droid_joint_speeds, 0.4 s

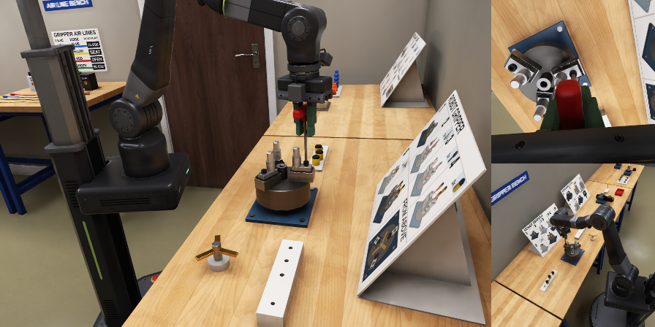R joints 21 35 72 0 73 103, 539 -254 207, 0 0 -100, 83 -56 0, 17. Torso joints 482. Base. Camera 459 -1055 495, -7 91 -41, 100 4 -8

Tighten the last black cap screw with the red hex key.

[0.00, 0.01, -0.01, 0.00, 0.01, -2.03, 1.00, 0.000, 0.000, 0.000, 0.000]
